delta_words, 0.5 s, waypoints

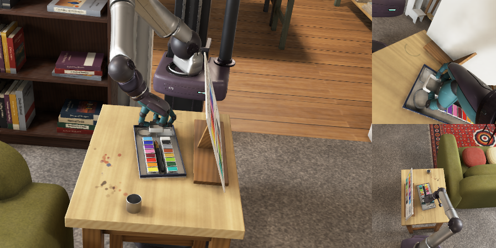R -27 788 1256, 0 100 -1, 99 1 10, 25, tips 17 19 107, 16 74 108, 6 44 63, -10 41 56, -22 41 51. Base. Camera 818, 4 52 85, 100 -9 0

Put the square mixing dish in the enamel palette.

R right 26 down 6 away 13 ccw 3 close 14t500508498i501492498m500501499r500501500l500500500 B500500500
